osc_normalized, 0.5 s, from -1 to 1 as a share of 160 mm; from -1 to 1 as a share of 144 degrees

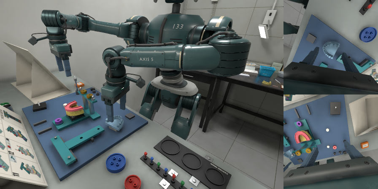R 461 -309 1035, 0 0 -100, -17 -99 0, 85. L 447 5 939, 0 -4 -100, 97 23 -1, 75. Base. Camera 759 342 1249, -72 -52 -46, -60 80 3

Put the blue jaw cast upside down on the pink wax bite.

[0.000, 0.000, 0.000, 0.000, 0.000, 0.000, -0.54, -0.003, -0.046, -0.044, 0.013, -0.003, -0.048, -0.35, 0.000, 0.000, 0.000]
